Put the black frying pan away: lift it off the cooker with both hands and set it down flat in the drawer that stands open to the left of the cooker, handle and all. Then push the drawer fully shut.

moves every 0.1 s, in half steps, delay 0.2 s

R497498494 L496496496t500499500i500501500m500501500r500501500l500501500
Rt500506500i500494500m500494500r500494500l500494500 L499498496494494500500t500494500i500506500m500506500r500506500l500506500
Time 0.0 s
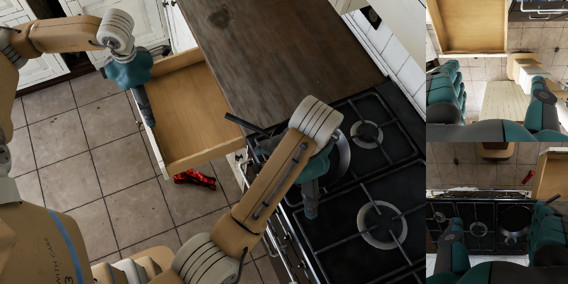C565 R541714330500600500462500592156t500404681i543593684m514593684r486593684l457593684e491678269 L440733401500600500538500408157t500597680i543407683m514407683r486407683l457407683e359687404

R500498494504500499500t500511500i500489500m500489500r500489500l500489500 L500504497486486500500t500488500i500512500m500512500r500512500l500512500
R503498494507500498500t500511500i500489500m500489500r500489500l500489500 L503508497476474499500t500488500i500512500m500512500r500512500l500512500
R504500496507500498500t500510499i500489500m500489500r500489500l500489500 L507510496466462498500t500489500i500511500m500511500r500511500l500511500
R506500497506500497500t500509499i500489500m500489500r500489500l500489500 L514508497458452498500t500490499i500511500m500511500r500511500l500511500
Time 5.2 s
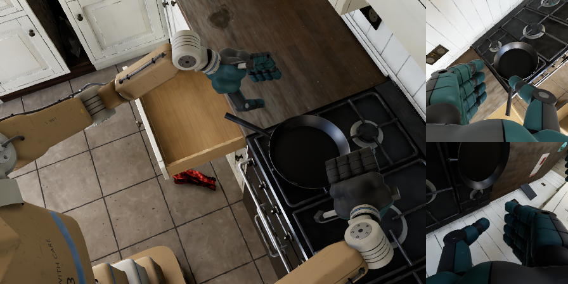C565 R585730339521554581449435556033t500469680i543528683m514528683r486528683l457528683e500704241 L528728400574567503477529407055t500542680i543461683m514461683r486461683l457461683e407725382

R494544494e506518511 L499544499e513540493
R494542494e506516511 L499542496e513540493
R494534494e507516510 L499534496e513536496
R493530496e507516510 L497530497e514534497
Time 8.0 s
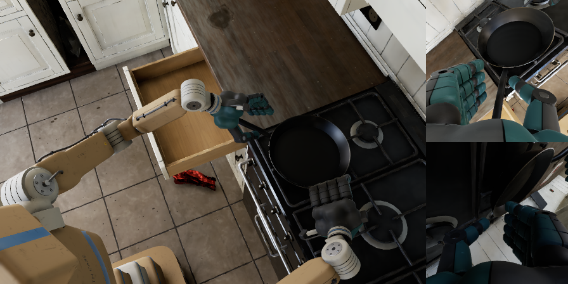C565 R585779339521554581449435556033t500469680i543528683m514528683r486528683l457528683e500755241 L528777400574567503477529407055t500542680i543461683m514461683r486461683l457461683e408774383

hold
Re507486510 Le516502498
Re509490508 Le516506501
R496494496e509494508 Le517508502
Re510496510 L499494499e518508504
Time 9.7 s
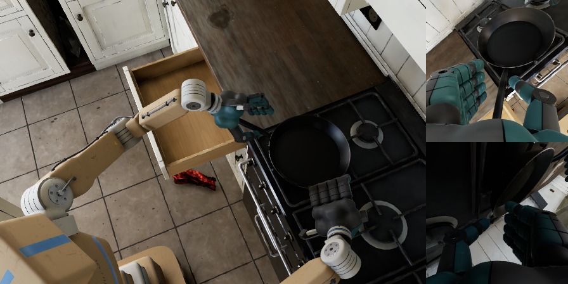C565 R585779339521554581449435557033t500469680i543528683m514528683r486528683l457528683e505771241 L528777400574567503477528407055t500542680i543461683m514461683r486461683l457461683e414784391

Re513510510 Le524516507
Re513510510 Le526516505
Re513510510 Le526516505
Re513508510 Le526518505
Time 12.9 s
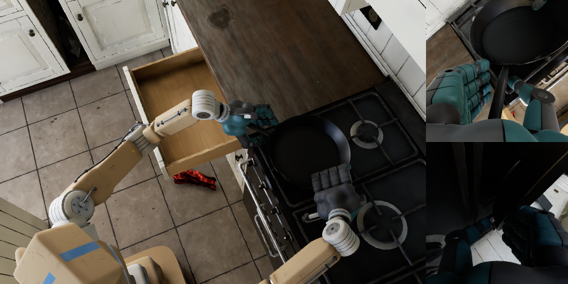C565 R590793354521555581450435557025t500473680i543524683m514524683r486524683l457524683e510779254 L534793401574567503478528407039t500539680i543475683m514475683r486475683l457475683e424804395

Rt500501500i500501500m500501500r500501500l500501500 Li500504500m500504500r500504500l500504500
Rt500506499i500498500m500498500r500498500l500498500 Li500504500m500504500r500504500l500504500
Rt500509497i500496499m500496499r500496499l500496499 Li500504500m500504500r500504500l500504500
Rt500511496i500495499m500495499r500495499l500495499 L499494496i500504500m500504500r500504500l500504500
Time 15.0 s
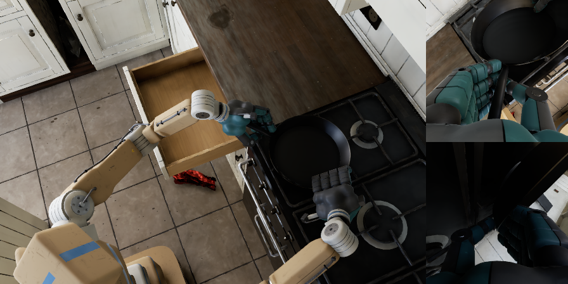C565 R590793354521555581450435557005t500481680i543512683m514512683r486512683l457512683e510780253 L534792401574567503478528407000t500517675i543499680m514499680r486499680l457499680e423804395

Rt500505499i500499500m500499500r500500499l500499500 Lt500489496r500507498l500507498
Rt500508497i500498499m500498499r500499499l500498499 Lt500488496i500506498m500506498
Rt500509497r500498499 Lt500487495
Rr500498499
hold
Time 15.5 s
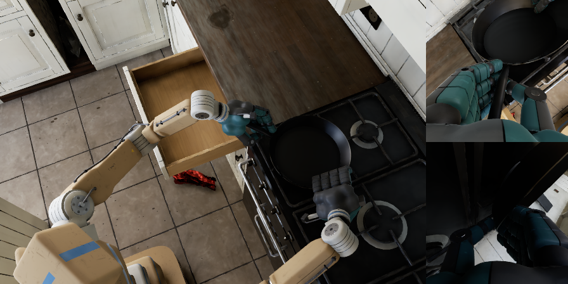C565 R590793354521555581450435557003t500482680i543511683m514511683r486511683l457511683e510779253 L534792401575566503479528406000t500517676i543501682m514501682r486501682l457501682e423804395

hold
R491490497 L500496494500502500500
R491486497 L500494494497502497500
R490480496 L500488494496502493500i500506497m500506497
R487474496 L497482494497502492500
R482468496 L493470493
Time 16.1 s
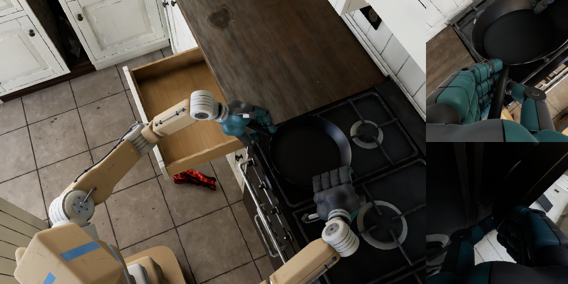C565 R590792354521555581450435557003t500482680i543511683m514511683r486511683l457511683e510779253 L534792401577564502479527406000t500517676i543501682m514501682r486501682l457501681e421805396

R477462495 L487460493
R476464493 L486458492
R479470496 L487464493
R483480498 L493476493
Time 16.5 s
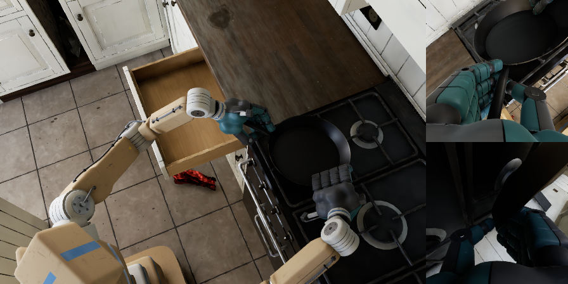C565 R588786353522555581450435558003t500482680i543511683m514511683r486511683l457511683e510779253 L532787400577564501479527406000t500517676i543502681m514502681r486502681l457502681e419802398

hold
hold
R476492496501500504500 L489484500499502496500
R460488492499500507500 L476480502499506496500
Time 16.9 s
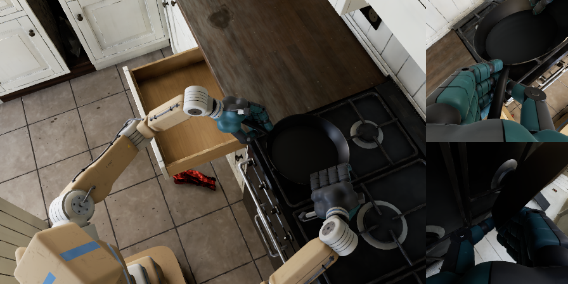C565 R587784353522555581450435558003t500482680i543511683m514511683r486511683l457511683e511779252 L531786400577564501478527406000t500517676i543502681m514502681r486502681l457502681e419801398

R442488488496498510500 L463480506499510496500
R432488484495498514500 L459482508499512496500
R426490484495498517500 L456484508499512496500
R425488483496498518500 L456484508499514496500
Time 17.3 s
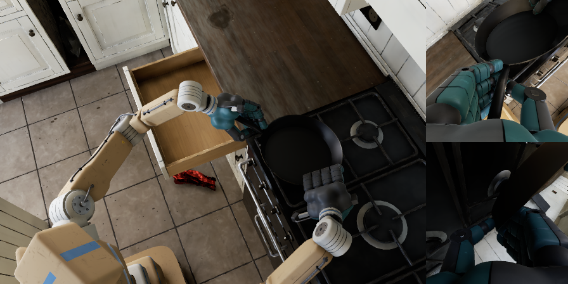C565 R577783350517559579455434560002t500483680i543511683m514511683r486511683l457511683e510786251 L524784402577564495471527408000t500517676i543502681m514502681r486502681l457502681e410796404

R422490483495498520500 L455484509499514496500
R420488485495498520500 L455484509497514497500
R418490485496496521500r500498499 L453484508496516496500
R415488485496496521500 L452482507497516494500
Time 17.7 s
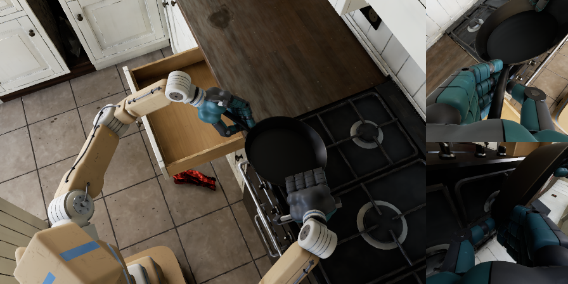C565 R561781346510564576464431563002t500483680i543511683m514511683r486511683l457511683e509791251 L514783404576564486461527412000t500517676i543502681m514502681r486502681l457502681e396789408

R412490485496496521500 L452482507499516496500
R411488483499494521500t500506498 L452482507497516497500
R408488483499492521500 L452484507496516496500
R405490486499492524500 L451486508496516496500
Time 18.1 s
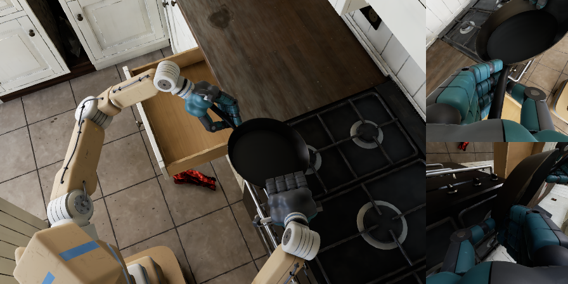C565 R543780343500566575474428564003t500483679i543512683m514512683r486512683l457512683e507797251 L504781406573564476450527418000t500517676i543502681m514502681r486502681l457502681e383780411

R402496495500488525500 L447490515496516496500
R404504505501482528500 L445496522496516496500
R413514521499476530500 L448508534494514497500
R423524534501470531500 L451518542494510497500
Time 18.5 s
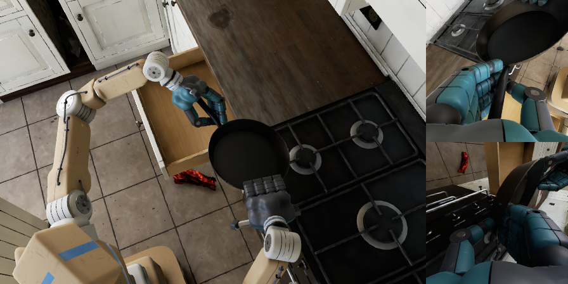C565 R524780341486566574485425564006t500482679i543514684m514514684r486514684l457514684e503802253 L492781410570564467439528426000t500517676i543502681m514502681r486502681l457502681e371770410

R429530540503468531500 L451524545496508499500
R429530540505468530500 L451522545496508499500
R430528538506468528500t500507498i500492496 L451522542496510499500
R430528538506466528500 L451524542496510499500l500505498
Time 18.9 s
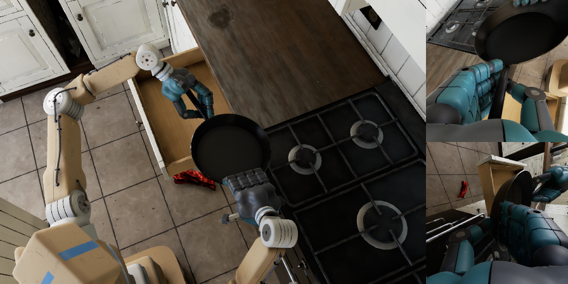C565 R509787349461561569491423563010t500480680i543516685m514516685r486516685l457516685e497805259 L482788420567564462434527430000t500517676i543502681m514502681r486502681l457502681e365766409

R434534534508468527500 L451528539496510499500
R440542531508472524500t500510497 L452534529494508500500
R458554512503480517500 L460546504
R474564489502488510500i500497499 L466556481
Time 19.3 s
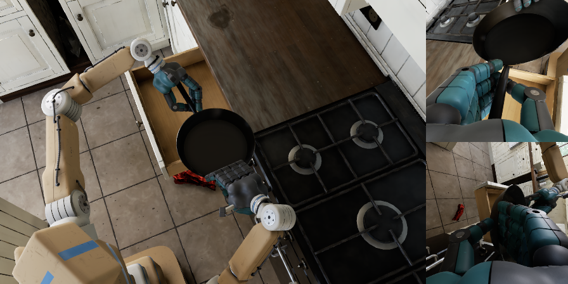C565 R494795357436549560494420560006t500480680i543512683m514512683r486512683l457512683e491808265 L472796430564564457430526434000t500516676i543502681m514502681r486502681l457502681e364768409

R485566478501492504500 L474554467497498500500
R490564476501494501500 L477550464
R493558479501494501500 L478546465497498500500
R494556480 L480544466
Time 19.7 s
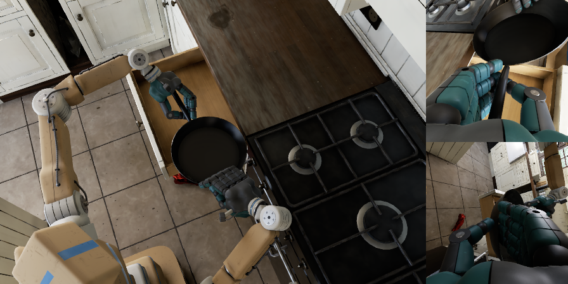C565 R491810354430546555495420560006t500480680i543512683m514512684r486512683l457512683e486817263 L468810426563565458430526434000t500516676i543502681m514502681r486502681l457502681e356763406

R494550483501496501500 L481538471494498500500
R495544485 L482534472494498500500
R496540487500496500500 L485528475496498499500
R496536490 L487524479
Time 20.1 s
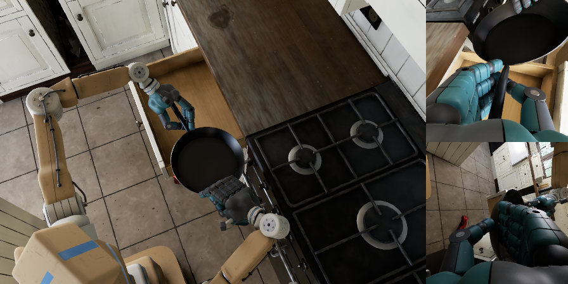C565 R490822350428545553495420559006t500480680i543512683m514512684r486512683l457512683e483823261 L465821422563566460431525432000t500516676i543502681m514502682r486502682l457502681e353760405

R497528494 L490518485
R497522497 L491514486
R497510497 L493502487
hold
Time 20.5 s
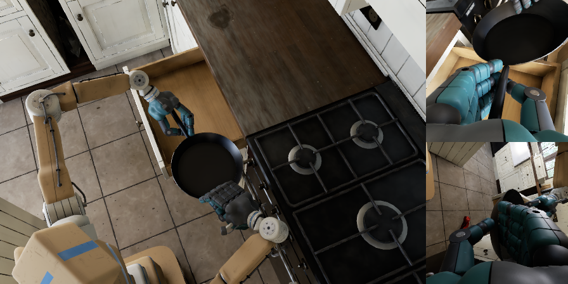C565 R490829349427545552494420560006t500481680i543512683m514512683r486512683l457512683e481825260 L465828421564566461432526432000t500516676i543502682m514501682r486502682l457502681e352764405

L494492489
hold
hold
Rt500506499i500498499m500497499r500498499l500498499
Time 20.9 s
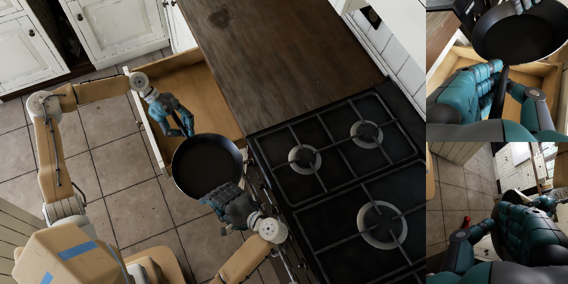C565 R490830349427545552494420560005t500481680i543512683m514512683r486512683l457512683e481826259 L465829421564566461432525431000t500516676i543502681m514502682r486502682l457502681e352766405

Rt500502500i500499500m500499500r500499500l500499500
Rt500499500i500501500m500501500r500501500l500501500
Rt500499500i500502500m500502500r500502500l500502500
Rt500498500i500502500m500502500r500502500l500502500
Rt500498500i500503500m500503500r500503500l500503500
Rt500495499i500507500m500507500r500507500l500507500
Rt500491500i500510500m500510500r500510500l500510500
Rt500491500
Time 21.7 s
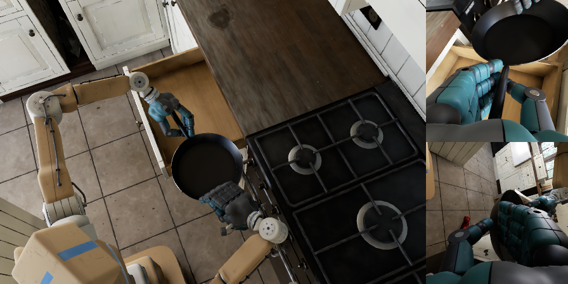C565 R490829349427544552493420559014t500477680i543516684m514516684r486516684l457516684e481825259 L465829421564566461432525431000t500516676i543502681m514502682r486502682l457502681e352766405

Rt500492500
R500494494t500496500
R501482490t500501500
R502468480t500504500
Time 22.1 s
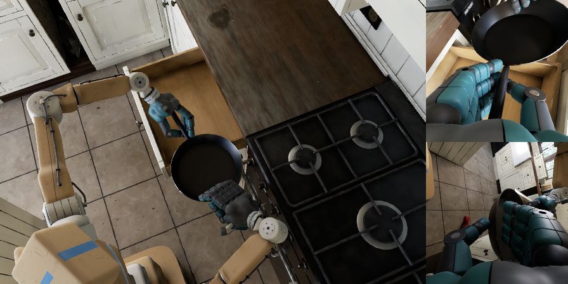C565 R490829349427545552494420559030t500468680i543524684m514524684r486524684l457524684e481825259 L465829420564566461431525432000t500516676i543502681m514502682r486502682l457502681e352766405

R508454466500504500500
R515450453500510500500 L491490497497500497500
R523462442501516501500 L485490507497498497500
R533478434501522501500 L476492525
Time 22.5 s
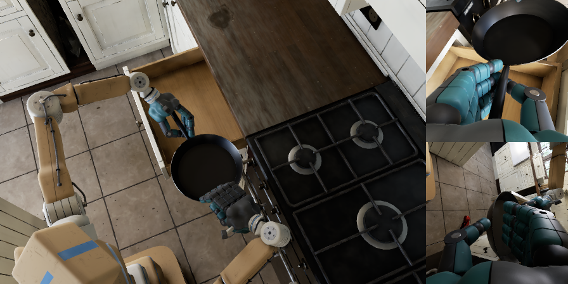C565 R492821343430545555495420560027t500471680i543524684m514524684r486524684l457524684e483827256 L465829420564566461431526432000t500516676i543502681m514502682r486502682l457502681e352765405

R537486430500526500500 L470494540499496499500
R535490431500526500500 L464498549499494499500
R533492434501524501500 L459500555500492497500
R531494439501524501500 L459500557501492499500
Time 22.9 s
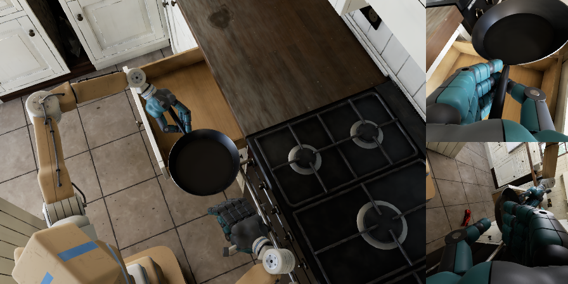C565 R500818329442545567506420559026t500472680i543524684m514524684r486524684l457524684e485834241 L460829429565566463433526430000t500516676i543502681m514502681r486502681l457502681e351765405

R525494451501518501500 L463498559
R518494467501512501500 L467494560501496501500l500505497
R510496484 L469494561501496501500
R501498493500502500500 L470494560
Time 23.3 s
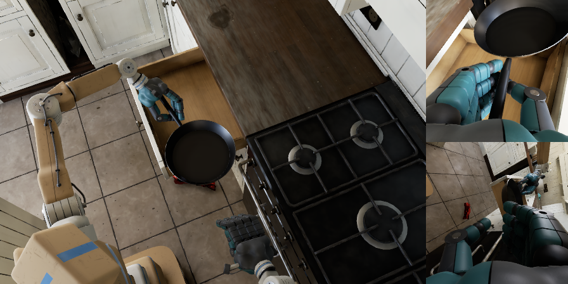C565 R506817319452544576515419557026t500472680i543524684m514524684r486524684l457524684e486837228 L452830443567566466437527428000t500516676i543502681m514502681r486502681l457502681e351771405

L473496557501498501500
L476496554
R500496497 L484500548500494503500
L494508541497488506500
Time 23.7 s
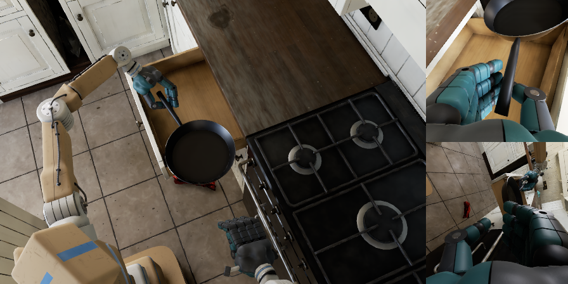C565 R506817318453545576516420557026t500472680i543524684m514524684r486524684l457524684e486838227 L446830457567566467438527427000t500516676i543502681m514502681r486502681l457502681e358780407

L505516530496486507500
L510522518495486509500t500490496i500504498m500504498r500504498l500504498
L512526511492486509500t500495498i500502499m500502499r500502499l500502499
L511528508490486510500t500501500i500500499m500499500r500499500l500500499
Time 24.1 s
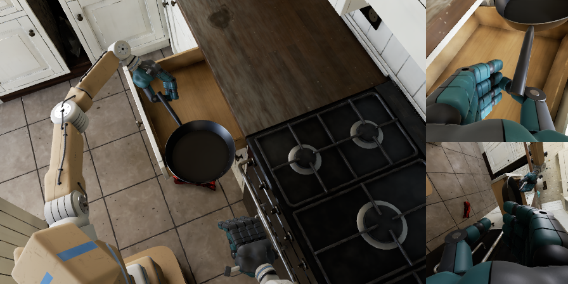C565 R506817318453545576516420557026t500472680i543524684m514524684r486524684l457524684e486837227 L446834465567568470443521420000t500516676i543502681m514502681r486502681l457502681e367786408

L514530503490486510500t500506502i500498501m500497501r500497501l500498501
L516528501490486510500t500510503i500497501m500495501r500495501l500497501
L516528501489486509500
L516524501490488507500t500503501i500500501m500499500r500499500l500500501
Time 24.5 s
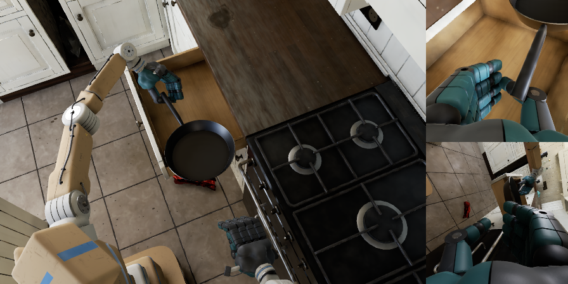C565 R506817318453545576516420557026t500472680i543524684m514524684r486524684l457524684e486837227 L450842467565570471451510413000t500520677i543499682m514499682r486499682l457499682e375791408

L510520504500492506500t500490497i500505498m500504498r500504498l500505498
L504512510509496503500t500481492i500509496m500508496r500508496l500509496
L496502513513500501500t500481492m500508496r500508496
L495496514516504498500t500487495i500505498m500505498r500505498l500505498
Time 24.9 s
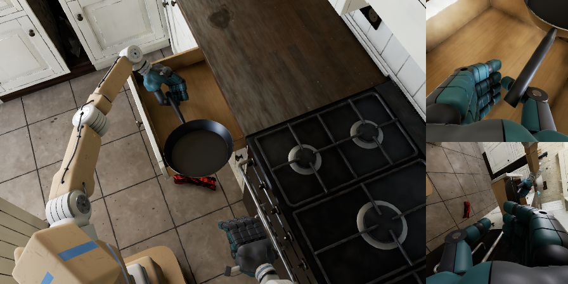C565 R506817318453545576516420557026t500472680i543524684m514524684r486524684l457524684e486837227 L452847469565571473456506411000t500518677i543501681m514501681r486501681l457501681e381793408

L495494511518506495500t500495498i500502499m500502499r500502499l500502499
L496494507518506493500t500488495i500505498m500505498r500505498l500505498
L494496503515506493500t500487495
L497496500513504493500
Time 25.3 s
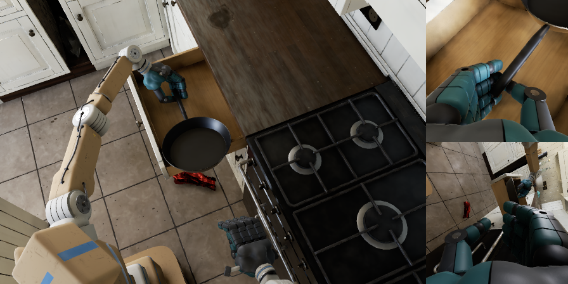C565 R506817318453545576516420557026t500472680i543524684m514524684r486524684l457524684e486837227 L452848473566572479452518414000t500517676i543502681m514502681r486502681l457502681e380793408

L499496499511504494500
L497496497510504496500t500492497i500503498m500503498r500503498l500503498
L497494494506502497500t500497499i500501499m500501499r500501499l500501499
L497494494t500501500i500499500m500499500r500499500l500499500
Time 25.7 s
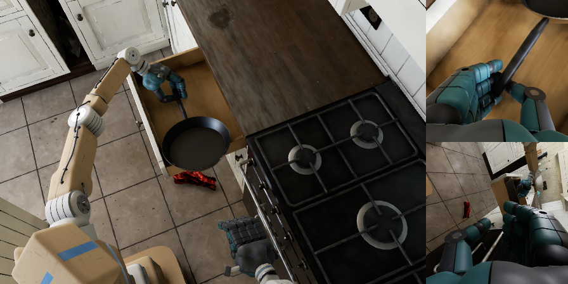C565 R506817318453545576516420557026t500472680i543524684m514524684r486524684l457524684e486837227 L452848474568571483450527418000t500517676i543502681m514502681r486502681l457502681e376793408

Lt500501500i500499500m500499500r500499500l500499500
Lt500502500i500498500m500498500r500498500l500498500
Lt500502500i500498500m500498500r500498500l500498500
Lt500507500i500492500m500492500r500492500l500492500
Lt500518502i500482501m500486500r500485501l500482501
Lt500528503i500478501m500479501r500479501l500478501
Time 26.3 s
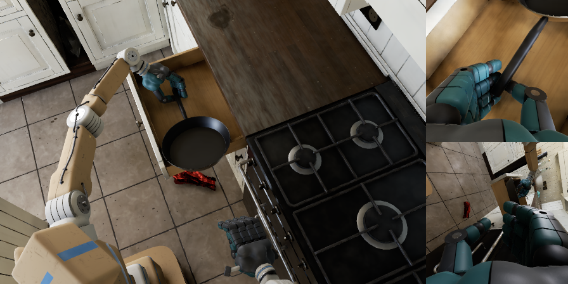C565 R506817318453545576516420557026t500472680i543524684m514524684r486524684l457524684e486837227 L452848474568571483450528418000t500519677i543499681m514499681r486499681l457499681e376793408

Lt500533502i500474502m500474502r500474502l500474502
Lt500530500i500482501m500482501r500482501l500482501
Lt500523500i500488501m500488501r500487501l500488501
Lt500501500r500495500
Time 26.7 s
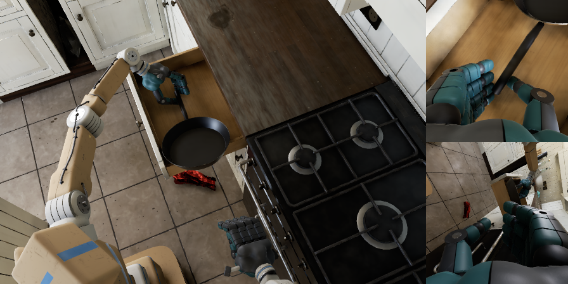C565 R506817318453545576516420557026t500472680i543524684m514524684r486524684l457524684e486837227 L452848474568571483450528418045t500545680i543474683m514474683r486474683l457474683e376793408

Lt500490501
Lt500485501
Lt500487501
Lt500490500
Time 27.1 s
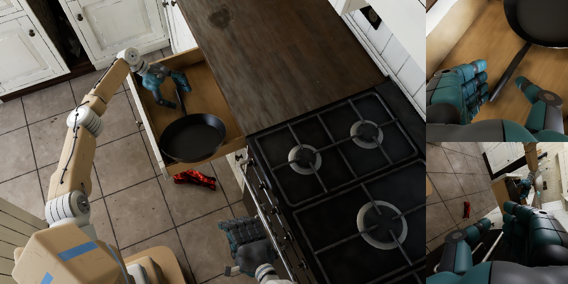C565 R506817318453545576516420557026t500472680i543524684m514524684r486524684l457524684e486837227 L452848474568571483450528418059t500552680i543467684m514467684r486467684l457467684e376793408

Lt500492500
Lt500499500
R501498499 Lt500496499i500502500m500502500r500502500l500502500
L498494493l500503499
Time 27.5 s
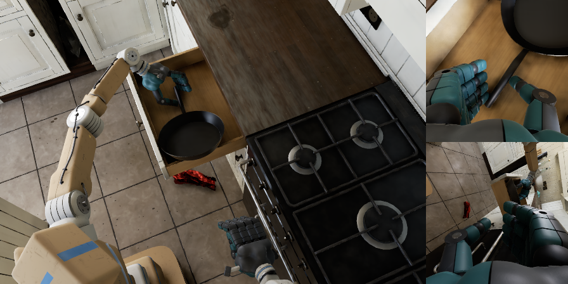C565 R506817318453545576516420557026t500472680i543524684m514524684r486524684l457524684e486837227 L452848474568571483450528418050t500542681i543467684m514467684r486467684l457467684e376793408

Lt500494498i500504499m500504499r500504499l500504499
R500496497 Lt500494499i500504499m500504499r500504499l500504499
Lt500493499l500504499
Lt500493499i500504499m500504499r500504499l500504499
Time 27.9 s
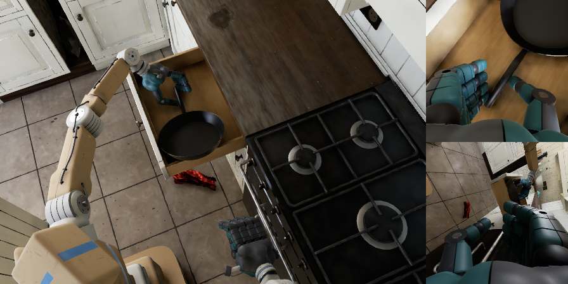C565 R507817318453545576516420557026t500472680i543524684m514524684r486524684l457524684e486837227 L452848474568571483450528418046t500540680i543468683m514468683r486468683l457468683e375793408

L498494493503502500500l500504499
L500494489507506501500
L500494486513510504500
L501496482519514507500t500496500l500503500
L502496480521518507500t500499500i500502500m500502500r500502500l500502500
